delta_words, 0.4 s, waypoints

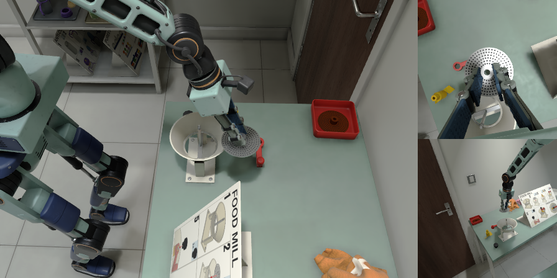R 56 678 493, 38 92 -6, -16 0 -99, 21. Camera 888, -2 82 58, 100 2 0

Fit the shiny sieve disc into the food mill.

R left 99 down 6 away 60 ccw 4 tipleft 1 close 21
